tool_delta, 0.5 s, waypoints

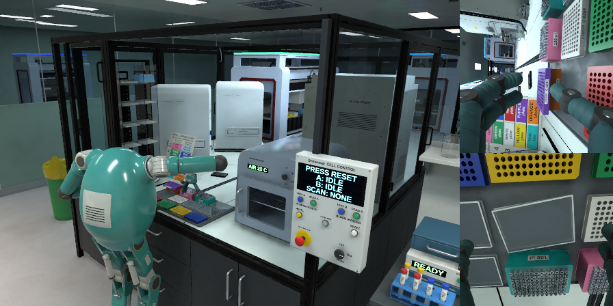R -236 845 2056, 5 100 7, -76 -1 65, 126, tips 0 -80 142, 12 79 144, -12 79 144. L -520 815 2148, 86 19 46, -14 98 -15, 31, tips 0 24 146, 12 -23 146, -12 -23 146. Base. Camera 938, 0 26 96, 100 -1 0

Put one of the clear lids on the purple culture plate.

R494500528500507489500t500507503i500499501m500499501 L500500500500500500499t500500501i500501500m500501500 B500500500
